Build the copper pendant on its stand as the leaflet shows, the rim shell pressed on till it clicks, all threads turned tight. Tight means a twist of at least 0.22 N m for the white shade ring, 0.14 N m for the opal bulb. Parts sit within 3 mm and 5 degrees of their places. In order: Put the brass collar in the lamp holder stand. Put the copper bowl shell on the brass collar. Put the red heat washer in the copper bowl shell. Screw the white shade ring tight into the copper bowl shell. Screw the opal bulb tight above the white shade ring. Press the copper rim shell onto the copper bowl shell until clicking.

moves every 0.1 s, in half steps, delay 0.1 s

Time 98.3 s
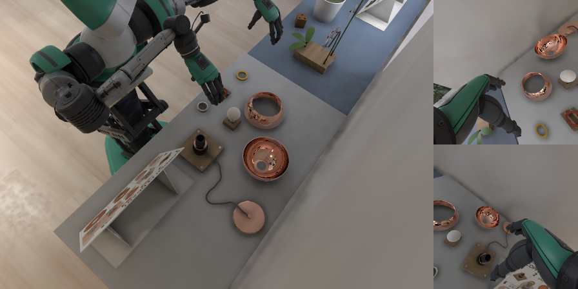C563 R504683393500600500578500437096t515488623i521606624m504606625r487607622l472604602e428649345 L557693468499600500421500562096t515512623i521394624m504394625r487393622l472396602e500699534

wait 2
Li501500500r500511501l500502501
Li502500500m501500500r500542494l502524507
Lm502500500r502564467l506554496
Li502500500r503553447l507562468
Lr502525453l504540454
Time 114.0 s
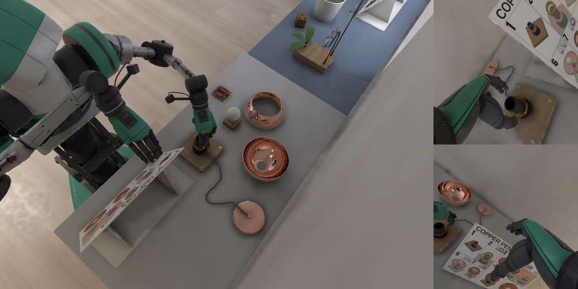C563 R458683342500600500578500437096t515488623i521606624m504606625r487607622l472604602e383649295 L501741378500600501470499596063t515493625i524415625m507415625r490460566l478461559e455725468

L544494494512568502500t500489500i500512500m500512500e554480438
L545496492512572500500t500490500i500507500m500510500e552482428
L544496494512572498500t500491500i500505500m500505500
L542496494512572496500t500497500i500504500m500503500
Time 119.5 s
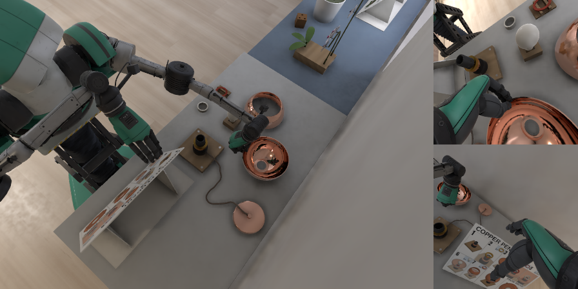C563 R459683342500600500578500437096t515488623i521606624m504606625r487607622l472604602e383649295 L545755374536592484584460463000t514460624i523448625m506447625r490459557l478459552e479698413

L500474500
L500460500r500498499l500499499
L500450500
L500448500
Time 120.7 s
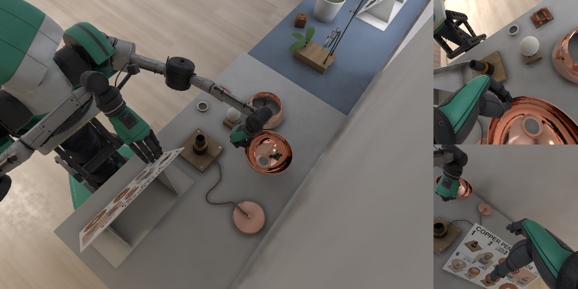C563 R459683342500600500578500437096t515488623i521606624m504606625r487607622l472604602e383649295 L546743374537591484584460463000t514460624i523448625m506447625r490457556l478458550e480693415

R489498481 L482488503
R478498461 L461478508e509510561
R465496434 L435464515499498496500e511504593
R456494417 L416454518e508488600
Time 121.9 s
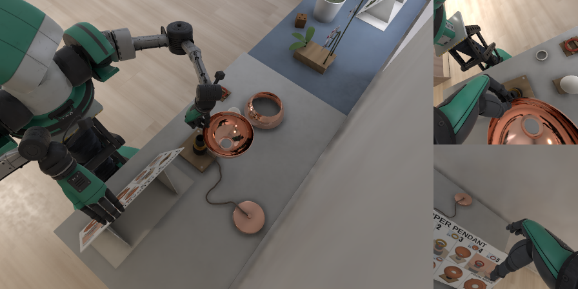C563 R437681298500600500578500437096t515488623i521606624m504606625r487607622l472604602e349660274 L502723382539591484583458463000t514460624i524448626m506447625r490457556l478458550e478687452

R447496398 L400484520502498500500
R450496400 L408502519
R452496404 L429516514
R455496411 L453518509
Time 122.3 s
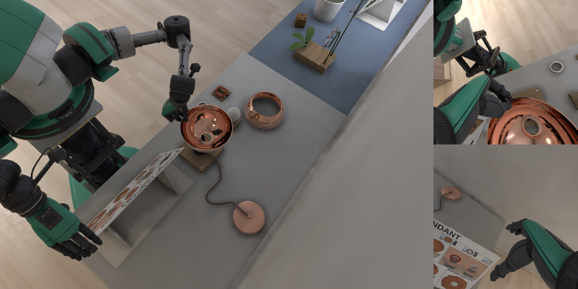C563 R427680278499600500578501437096t515488623i521606624m504606625r487607622l472604602e334666272 L483721386539591485583458464000t514460624i524448626m506447625r490457556l478458550e476687459

R464496432 L476512503
R477498453 L492504501500500498500
R489498477
L500496502
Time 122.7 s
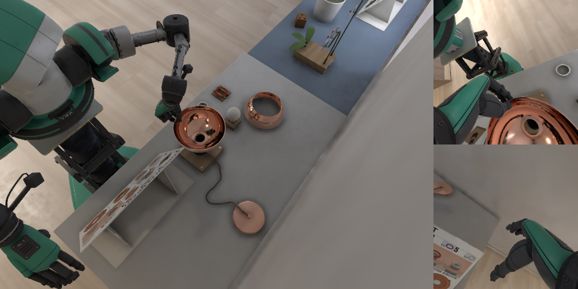C563 R421680265499600500578501437096t515488623i521606624m504606625r487607622l472604602e326669272 L479723387539591486583458464000t514460624i524449626m506447625r490457556l478458550e475687461

R498498500
hold
R498500500500500498500
hold
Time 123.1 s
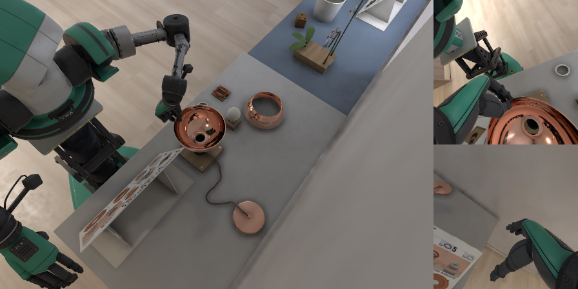C563 R421679265499600500578501437096t515488623i521606624m504606625r487607622l472604602e326670272 L479723387539591486583458464000t514460624i524449626m506447625r490457556l478458550e475687461

hold
hold
Li494520489m498521486
hold
R500498500 L498500500
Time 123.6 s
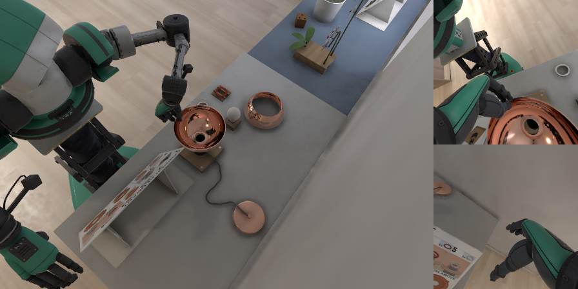C563 R421680265500600500578500437096t515488623i521606624m504606625r487607622l472604602e325670272 L479723387539591486583458464000t514460624i524449625m506447625r490457556l478458550e475687461

hold
hold
hold
L501504510494502501500
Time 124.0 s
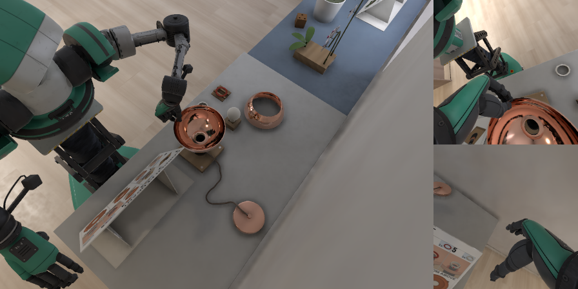C563 R421679265500600500578500437096t515488623i521606624m504606625r487607622l472604602e326670272 L479723387539591486583459464000t514460624i524449625m507447625r490457556l478458550e475687461

L504510518490504501500
L504514516
L501516508496502501500
L500520502
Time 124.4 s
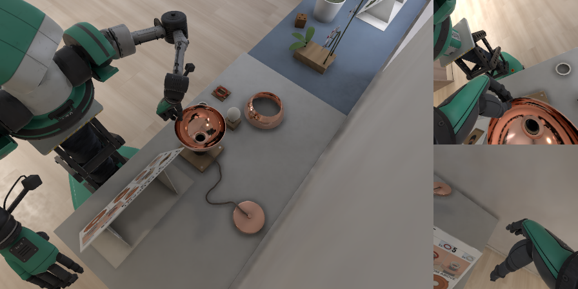C563 R421679265500600500578500437096t515488623i521606624m504606625r487607622l472604602e326670272 L479725389538591481583458464000t514460624i524449625m507447625r490457556l478458550e473687465

L500522500i494519490
L500526500
L498530500
L498530500
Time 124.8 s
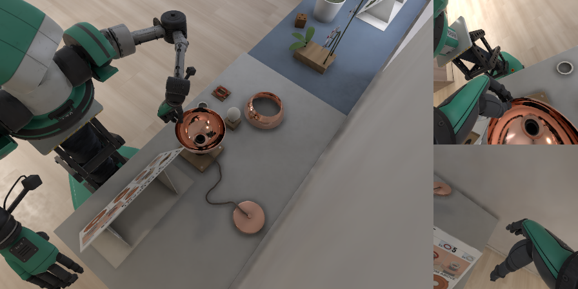C563 R421680265500600500578500437096t515488623i521606624m504606625r487607622l472604602e326670272 L480730389537591481584459464000t514460624i524449625m507447625r490457556l478458550e472688466

L498526500
L500516500
hold
L498498500
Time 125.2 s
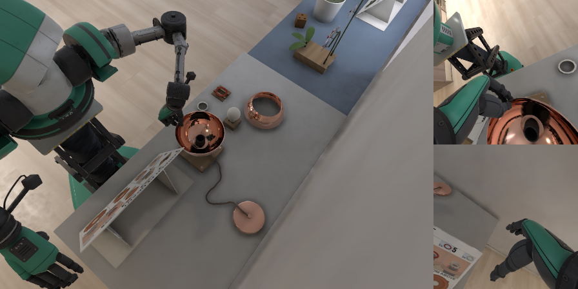C563 R421679265500600500578500437096t515488623i521606624m504606625r487607622l472604602e326670272 L479736389537591481584459464000t514460624i525449625m507447625r490457556l478458550e472689467

hold
hold
L500500500500500500500t503477490i497509496m498511494
Lt500499500i500501500m500501500
Lt500501500i500499500m500499500
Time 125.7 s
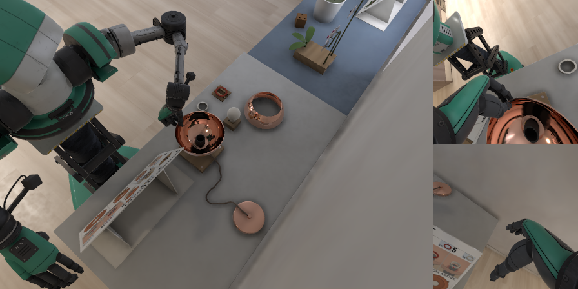C563 R421679265500600500578500437096t515488623i521606624m504606625r487607622l472604602e326670272 L479736389537591481584459464000t514460624i525449625m507447625r490457556l478458550e471689467

Lt500501500i500499500m501498500
Lt500501499i500498499m501498499
Lt500501499i500497500m500497500
Lt500507499i500489500m500492500r500502504l500501503
